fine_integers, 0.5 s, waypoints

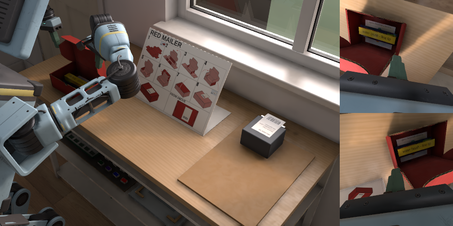R 558 -52 173, 2 25 -97, 4 97 25, 0. L 567 212 174, -1 -25 -97, 4 97 -25, 0. Base. Camera -312 -1076 1009, 61 46 -64, 60 -80 0
55846,-5232,17297,597,30982,3978,0,56722,21195,17355,-581,-31133,3966,0,0,0,0

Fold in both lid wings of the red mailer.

55775,-4303,17425,1026,31046,3968,0,56599,20263,17504,-155,-31074,4079,0,3,-8,-1
